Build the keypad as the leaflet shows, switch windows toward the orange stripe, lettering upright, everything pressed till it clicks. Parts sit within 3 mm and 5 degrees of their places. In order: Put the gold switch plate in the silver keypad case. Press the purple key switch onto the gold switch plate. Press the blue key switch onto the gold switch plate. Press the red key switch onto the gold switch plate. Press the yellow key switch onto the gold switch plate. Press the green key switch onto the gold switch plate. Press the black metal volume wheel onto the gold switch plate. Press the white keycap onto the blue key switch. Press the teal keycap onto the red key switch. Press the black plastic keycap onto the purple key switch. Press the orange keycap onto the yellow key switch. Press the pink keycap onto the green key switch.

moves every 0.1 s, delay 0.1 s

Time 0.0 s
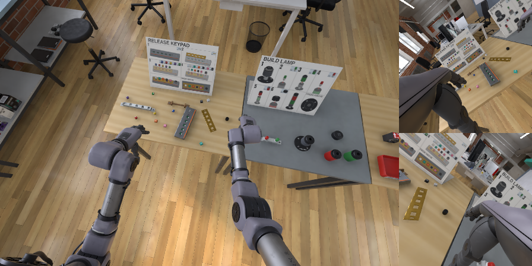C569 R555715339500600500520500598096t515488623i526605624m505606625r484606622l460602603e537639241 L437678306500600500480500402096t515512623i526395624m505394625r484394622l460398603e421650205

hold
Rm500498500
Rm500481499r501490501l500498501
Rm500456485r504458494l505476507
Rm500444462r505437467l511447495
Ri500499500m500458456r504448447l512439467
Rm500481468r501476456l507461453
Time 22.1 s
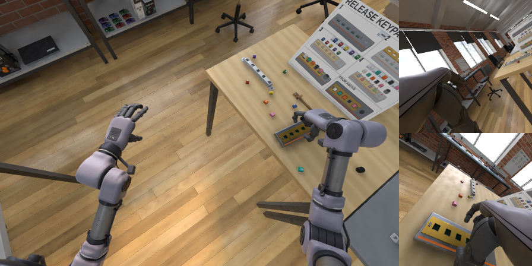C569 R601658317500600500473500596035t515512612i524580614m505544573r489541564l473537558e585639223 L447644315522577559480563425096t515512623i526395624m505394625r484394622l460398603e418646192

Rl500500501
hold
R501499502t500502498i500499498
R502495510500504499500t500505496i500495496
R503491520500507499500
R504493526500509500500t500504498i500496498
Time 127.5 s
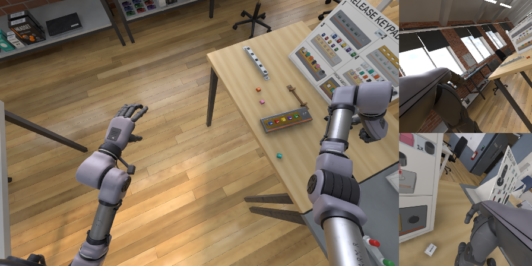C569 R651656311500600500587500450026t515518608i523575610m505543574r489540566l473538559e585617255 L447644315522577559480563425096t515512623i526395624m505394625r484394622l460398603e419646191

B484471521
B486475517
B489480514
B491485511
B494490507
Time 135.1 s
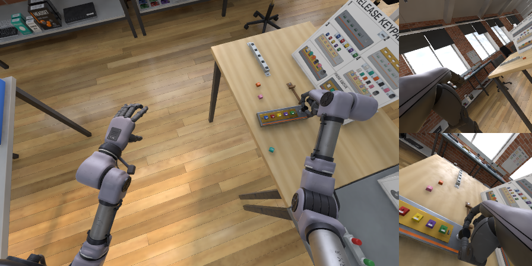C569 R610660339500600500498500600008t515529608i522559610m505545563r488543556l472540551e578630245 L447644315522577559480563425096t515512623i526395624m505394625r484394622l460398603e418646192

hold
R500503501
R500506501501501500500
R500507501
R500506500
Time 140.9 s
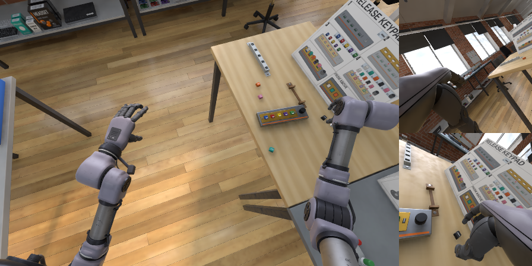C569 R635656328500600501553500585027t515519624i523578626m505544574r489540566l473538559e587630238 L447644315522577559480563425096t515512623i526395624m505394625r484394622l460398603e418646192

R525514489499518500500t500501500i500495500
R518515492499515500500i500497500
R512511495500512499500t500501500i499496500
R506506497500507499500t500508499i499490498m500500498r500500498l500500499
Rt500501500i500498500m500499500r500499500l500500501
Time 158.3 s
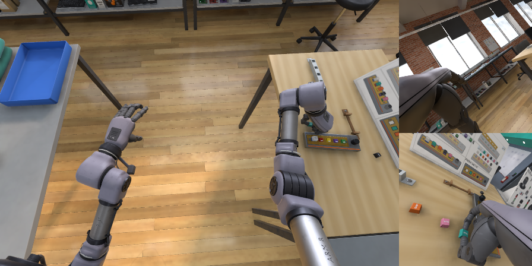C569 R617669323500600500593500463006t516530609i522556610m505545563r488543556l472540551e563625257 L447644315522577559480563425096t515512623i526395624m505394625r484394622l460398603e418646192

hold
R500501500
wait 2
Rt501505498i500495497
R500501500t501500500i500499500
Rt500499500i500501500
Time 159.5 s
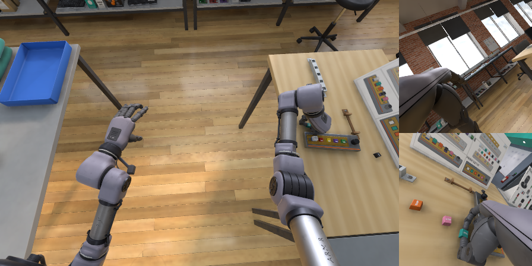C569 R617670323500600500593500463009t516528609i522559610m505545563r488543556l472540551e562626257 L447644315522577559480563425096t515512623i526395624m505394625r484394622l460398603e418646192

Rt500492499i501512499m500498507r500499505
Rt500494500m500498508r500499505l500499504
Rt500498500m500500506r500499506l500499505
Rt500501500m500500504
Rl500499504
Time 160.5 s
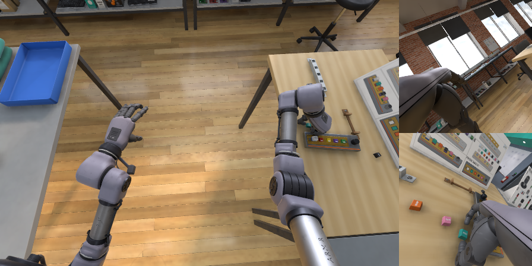C569 R617669323500600500593500463022t516521608i523572609m505543574r489540566l473538560e563625257 L447644315522577559480563425096t515512623i526395624m505394625r484394622l460398603e418646192

R500488500
R500486500
R500487500500498500500
R501491500500493500500
R500497500499487500500
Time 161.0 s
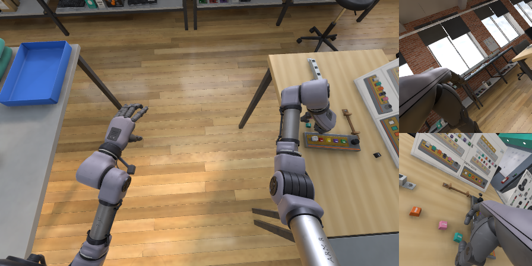C569 R617663323500600501594500467022t516521608i523572609m505543574r489540566l473538560e563626256 L447644315522577559480563425096t515512623i526395624m505394625r484394622l460398603e418646192

R500500500499483500500
R499500500500481500500
R500500500501481500500
R500501500501480500500
R500501500500480500500
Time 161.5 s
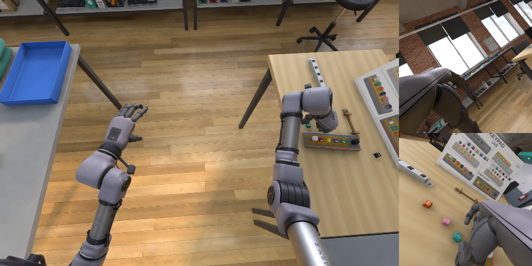C569 R617663323500600500600500499022t516521608i523572609m505543574r489540566l473538560e562632249 L447644315522577559480563425096t515512623i526395624m505394625r484394622l460398603e418646192

R500500500500480500500
R500500501500480500500
R500501501500480500500
R500501501500481500500
R500501500501481500500
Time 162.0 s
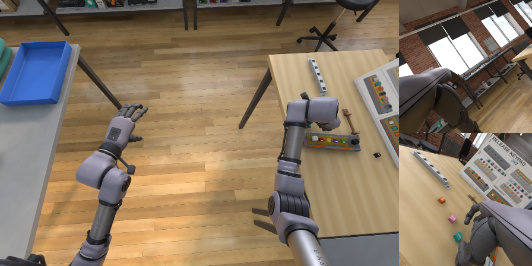C569 R617664324500600500594500534022t516521608i523572609m505543574r489540566l473538560e564637242 L447644315522577559480563425096t515512623i526395624m505394625r484394622l460398603e418646192

R500500500501480500500
R500500500500480500500
R500500501500481500500
R499501501500481500500
R500501501500481500500
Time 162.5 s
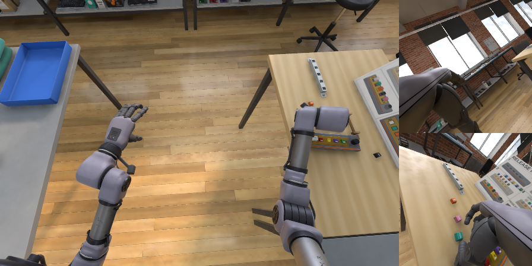C569 R617664324500600500577500564022t516521608i523572609m505543574r489540566l473538560e568640236 L447644315522577559480563425096t515512623i526395624m505394625r484394622l460398603e418646192

R500500501500480501500
R500500500501480501500
R500501500501481500500
R500501500500480500500
R500501501500480500500
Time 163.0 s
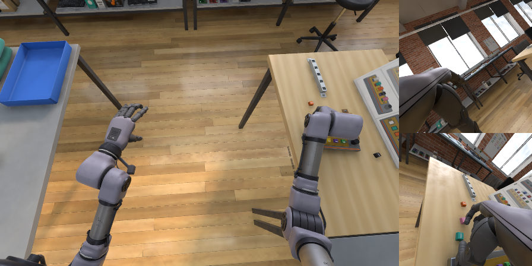C569 R616664324500600500550500587022t516521608i523572609m505543574r489540566l473538560e575640232 L447644315522577559480563425096t515512623i526395624m505394625r484394622l460398603e418646192

R500500501500481501500
R500501501500481501500
R499500501500481500500
R500500501501480500500
R500500501501480501500
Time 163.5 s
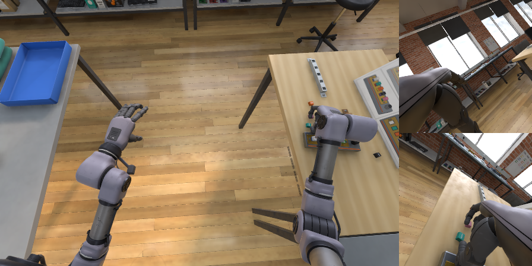C569 R616664325501600500517500599022t516521608i523572609m505543574r489540566l473538560e582638229 L447644315522577559480563425096t515512623i526395624m505394625r484394622l460398603e418646192

R500501500500481501500
R500501500500481500500
R499501501500480500500
R500500501500480500500
R500500501500480501500
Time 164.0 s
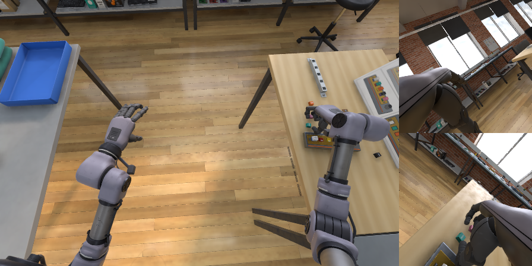C569 R616665325501600500481500598022t516521608i523572609m505543574r489540566l473538560e589634231 L447644315522577559480563425096t515512623i526395624m505394625r484394622l460398603e418646192

R500500501500481501500
R500501500500481500500
R500500500500481500500
R500500501500481500500
R500500501500480500500
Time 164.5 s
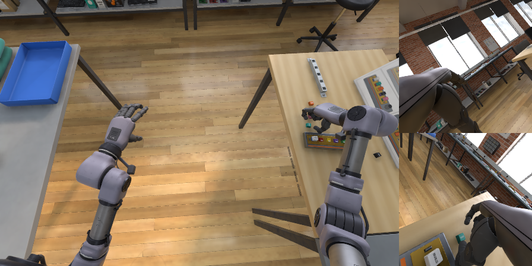C569 R616665325500600500449500586022t516521608i523572609m505543574r489540566l473538560e593628236 L447644315522577559480563425096t515512623i526395624m505394625r484394622l460398603e418646192

R500500501500480500500
R500500500500480500500
R500500500499480500500
R499500501499481500500
R499500501500481500500
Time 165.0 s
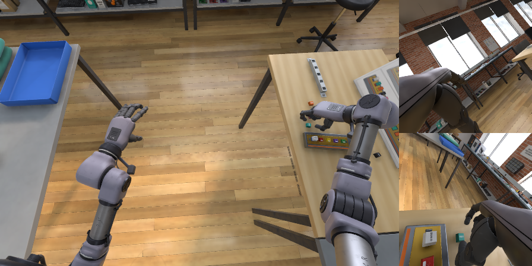C569 R616665326500600500423500563022t516521608i523572609m505543574r489540566l473538560e594620245 L447644315522577559480563425096t515512623i526395624m505394625r484394622l460398603e418646192

R499500500500480500500
R500500500500481500500
R500500501500484500500
R500500500499490500500
hold
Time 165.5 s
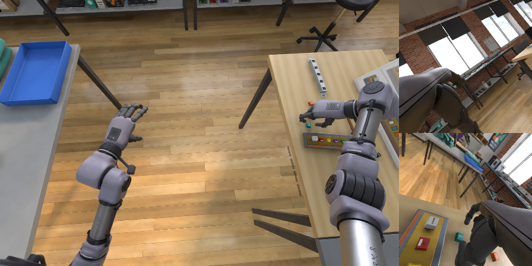C569 R616665326500600501408500538022t516521608i523572609m505543574r489540566l473538560e593610255 L447644315522577559480563425096t515512623i526395624m505394625r484394622l460398603e418646192

hold
R500500500500500500500
hold
hold
R500504500500499500500t500503500i500497500
R500508500t500505500i500495500
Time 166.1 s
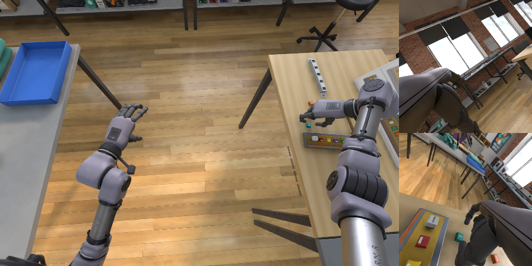C569 R616665326500600500407500538022t516521608i523572609m505543574r489540566l473538560e593609256 L447644315522577559480563425096t515512623i526395624m505394625r484394622l460398603e418646192

R500510501
R500510501i500495500
R500508500i500495500
R500505500t500501500i500495500
Rt500502500i500495500
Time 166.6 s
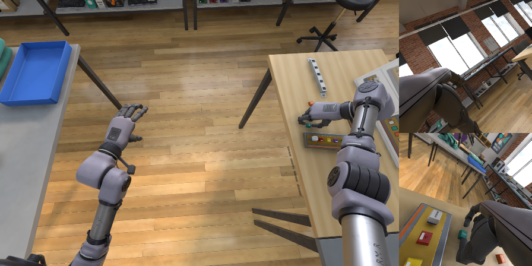C569 R615670326500600500407500537013t516526608i522564609m505543574r489540566l473538560e592606258 L447644315522577559480563425096t515512623i526395624m505394625r484394622l460398603e418646192

Rt500503500i500495500
R500500500t500504500i500495500
Rt500504500i500495500
Rt500504500i500495500
Rt500500499i500499499
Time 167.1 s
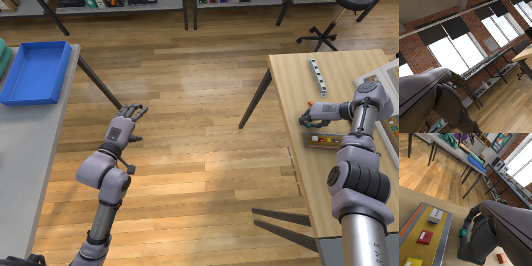C569 R615670326500600500407500537005t516530609i522557610m505543574r489540566l473538560e592606258 L447644315522577559480563425096t515512623i526395624m505394625r484394622l460398603e418646192

Rt500503498i500497497m500500498r500500499l500500499
Rt501507497i500494496m500500497r500500497l500500497
Rt501508497i500493496m500500497
Rt501509497i499492496m500500497r500500497
Ri499491496m500500497r500500497l500500498
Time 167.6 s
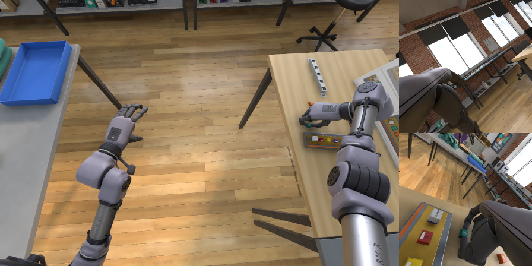C569 R615670326500600500407500537005t516530608i522557609m505543571r489540563l473538557e592606258 L447644315522577559480563425096t515512623i526395624m505394625r484394622l460398603e418646192

R500499500m500500497l500500498
R500497500m500500497r500500497l500500498
R500493500m500500497r500501497l500500498
R501489500
R501483499500505500500m500500497r500501497l500501498
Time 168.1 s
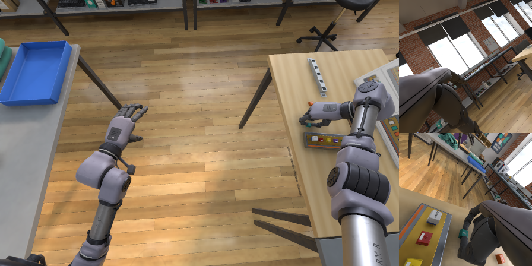C569 R615668326500600500407500537005t516530608i522556610m505543567r488541559l473538554e592607257 L447644315522577559480563425096t515512623i526395624m505394625r484394622l460398603e418646192

R501477498500510500500
R501474495500515500500
R502475494500518500500m500501498r500501499l500501498
R503483493500520501500
R503491492500520501500
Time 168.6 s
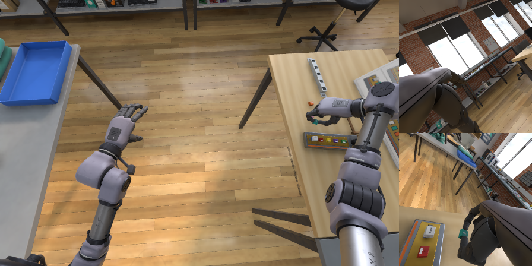C569 R616657324501600500418500557005t516530608i522556610m505544563r488542556l473539552e596619245 L447644315522577559480563425096t515512623i526395624m505394625r484394622l460398603e418646192

R503498490500520501500
R503500490500520500500
R504501489500520500500
R505500489500519500500
R505500488500520500500
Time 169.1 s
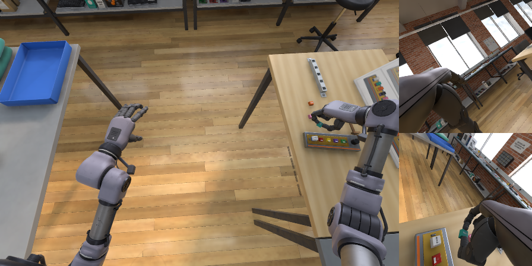C569 R618655319500600500443500582005t516530608i522556610m505544563r488542556l472539551e599627230 L447644315522577559480563425096t515512623i526395624m505394625r484394622l460398603e418646192

R504500488501519500500
R504501488501520501500
R505501488500520500500
R505501489500519500500
R504503490500520500500
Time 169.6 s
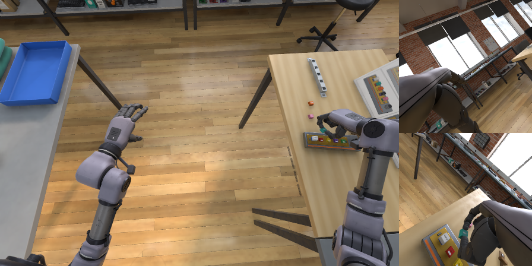C569 R621655313500600500474500597005t516530608i522556610m505544563r488542556l472539551e601631217 L447644315522577559480563425096t515512623i526395624m505394625r484394622l460398603e418646192

R503505490500520500500
R503507491500519500500
R503507492500520500500
R502506494500519500500
R501504496500516500500
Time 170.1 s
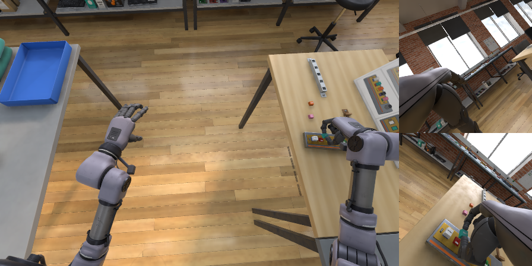C569 R622658308500600500509500600005t516530608i522556610m505544563r488542556l472539551e597636210 L447644315522577559480563425096t515512623i526395624m505394625r484394622l460398603e418646192

R501503497500514500500
hold
R500501499500503499500
hold
hold
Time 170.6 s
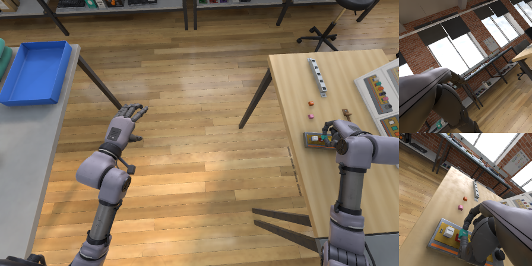C569 R623659307500600501526499597005t516530608i522556610m505544563r488542556l472539551e594638210 L447644315522577559480563425096t515512623i526395624m505394625r484394622l460398603e418646192

R500503500499499500500
R501506500
R501507500500499500500
R500506500
R500506499
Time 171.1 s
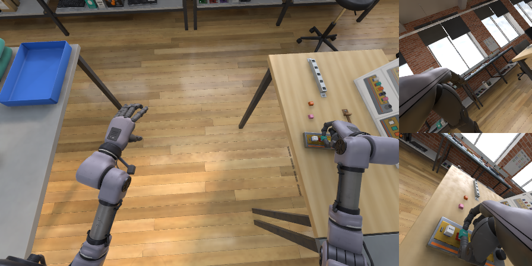C569 R623661307500600500524500597005t516530608i522556610m505544563r488542556l472539551e594638210 L447644315522577559480563425096t515512623i526395624m505394625r484394622l460398603e418646192

R500506500
R500507499
R499508499
R499510498
R499512497
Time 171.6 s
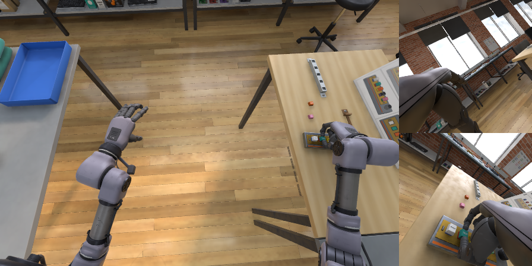C569 R623663307501600501524499597006t516529608i522556609m505544563r488542556l472539551e593639209 L447644315522577559480563425096t515512623i526395624m505394625r484394622l460398603e418646192

hold
hold
R499507498
R499504498
R500503499
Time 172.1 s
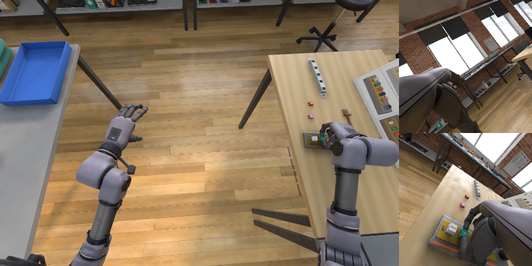C569 R623663307500600501524499597006t515529608i522556608m505544563r488542556l472539551e593639209 L447644315522577559480563425096t515512623i526395624m505394625r484394622l460398603e418646192

R500502499
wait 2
R500502499t501505498i500496498
R500501499t500500499i500499500
R500500499t500499500i500501500
R500499499
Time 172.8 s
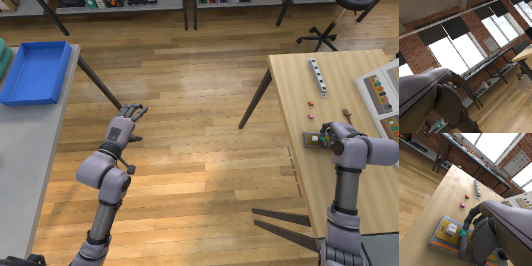C569 R623663307500600500524500597007t515528608i522556609m505544563r488542556l472539551e593639210 L447644315522577559480563425096t515512623i526395624m505394625r484394622l460398603e418646192

R500497499t500498500i500502500
R500494500
R500489500t500495500i500505500m500500501
R501487500t500493500i501511500m500499505r500498505l500499504
R509485498500498500500t500492502i501513501m500498507r500497506l500498506
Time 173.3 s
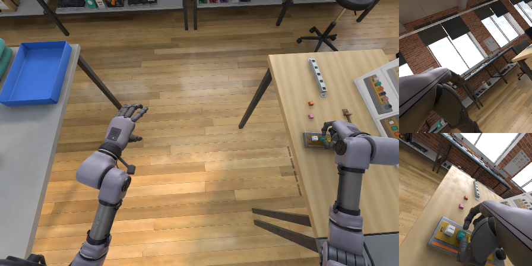C569 R623659307500600500524500597015t515523608i522562609m505544564r488542557l472539551e595637210 L447644315522577559480563425096t515512623i526395624m505394625r484394622l460398603e418646192

R518487496500495500500t500496500m500499507r500498507l500499507
R529491493500493500500t500499500m500500506r500500505
R537497490500492500500t500502499m500501504r500500504l500500503
R545500488500491500500m500501503
R550500487500491501500
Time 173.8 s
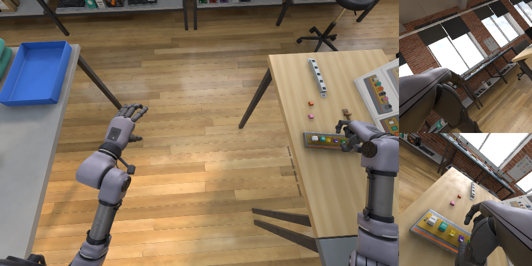C569 R638656303500600500512500599022t515520608i523571610m505543573r489540565l473538559e610626205 L447644315522577559480563425096t515512623i526395624m505394625r484394622l460398603e418646192

R552499487500491501500
R551499487500492500500
R551501487501492499500
R550504487500492499500
R546514488500491500500
